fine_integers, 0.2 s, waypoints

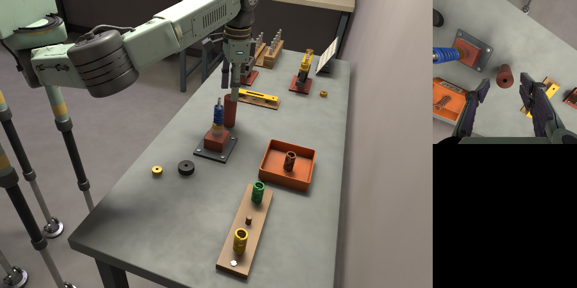R 697 113 970, 0 0 -100, -37 93 0, 59. Base. Camera 799 -657 1394, -13 77 -63, 98 21 5
69728,11265,97025,5923,-30846,24,5886,0,0,0

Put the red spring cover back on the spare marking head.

69751,11265,94537,5914,-30856,13,5890,22,-12,-5
